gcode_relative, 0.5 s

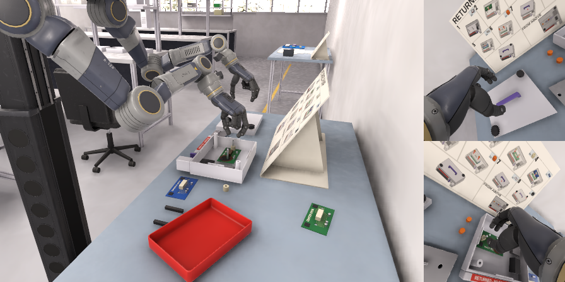R 517 85 81, 4 -1 -100, 93 -35 5, 23, tips 15 28 124, 24 66 125, 6 66 125, -10 40 66, -21 39 59. L 552 355 127, 0 0 -100, -97 26 0, 66, tips 15 -6 124, 24 -88 126, 7 -87 125, -10 -40 66, -21 -39 59. Base. Camera 501 -794 447, -6 91 -42, 100 7 1

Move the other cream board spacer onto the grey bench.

T1 G91 G1 X0.2 Y0.1 Z-37.7 A-0.1 B0.1 C0.5 S23.4
T2 G91 G1 X0.0 Y0.0 Z0.0 A0.0 B0.0 C0.0 S66.6
